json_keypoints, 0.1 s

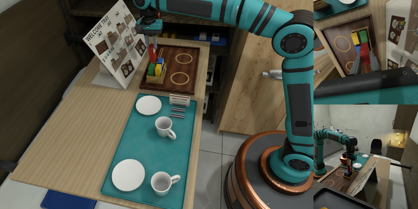R 818 -181 170, -7 0 -100, 100 6 -7, 23. Camera 544 644 727, 20 -64 -74, -96 -27 -4
{"arm": {"points": [826.1, -181.8, 290.2, 796.6, -182.5, 171.9, 839.6, -180.1, 169.0]}}

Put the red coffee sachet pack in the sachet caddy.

{"arm": {"points": [827.3, -191.9, 268.3, 798.0, -193.7, 150.1, 839.0, -191.3, 147.1]}}
